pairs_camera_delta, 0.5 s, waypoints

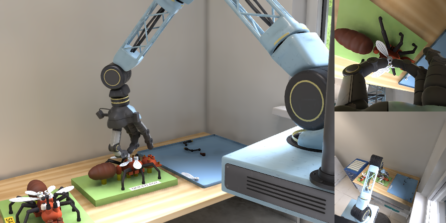R -134 144 1461, 11 95 29, 50 -31 81, 8, tips 0 -18 158, 30 94 176, 0 14 161, -30 95 176. Camera 1361, -2 -97 -23

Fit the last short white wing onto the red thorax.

position x=+0 y=+5 z=+1 rotation rx=+0.1 ry=+0.0 rz=-0.1 grip=-8 thumb thumb_x=+0 thumb_y=+8 thumb_z=-4 index index_x=+0 index_y=+0 index_z=+0 middle middle_x=+0 middle_y=-12 middle_z=-6 ring ring_x=+0 ring_y=+0 ring_z=+0
